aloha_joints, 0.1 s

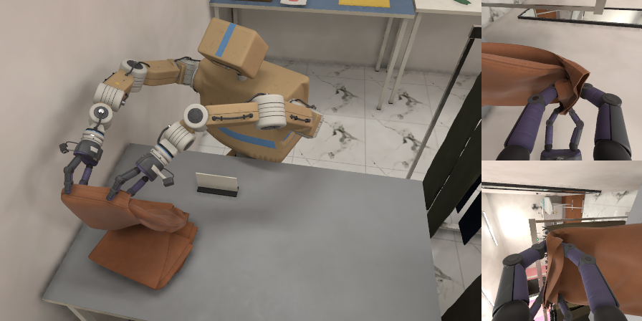R joints 123 5 -105 45 -33 3 -61, 728 -60 387, 86 41 -31, -29 -11 -95, 1, tips 0 -25 146, 0 -7 142. L joints 138 1 -121 67 -42 -13 -17, 680 63 397, 95 -15 -27, 29 11 95, 1, tips 0 26 146, 0 8 142. Torso joints 376. Base. Camera 941 693 1177, -52 -42 -74, -59 81 -4
[2.414, 0.014, -2.117, 1.163, -0.727, -0.219, -0.302, 0.01, 0.000, 0.026, 0.146, 0.000, 0.008, 0.142, 2.146, 0.095, -1.827, 0.778, -0.580, 0.048, -1.056, 0.01, 0.000, -0.025, 0.146, 0.000, -0.007, 0.142, 0.376, 0.000, 0.000, 0.000]

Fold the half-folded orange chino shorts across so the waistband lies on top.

[2.412, 0.030, -2.124, 1.178, -0.704, -0.240, -0.313, 0.00, 0.000, 0.000, 0.135, 0.000, 0.036, 0.119, 2.135, 0.095, -1.826, 0.787, -0.556, 0.017, -1.057, 0.00, 0.000, 0.002, 0.134, 0.000, -0.035, 0.120, 0.377, 0.000, 0.000, 0.000]
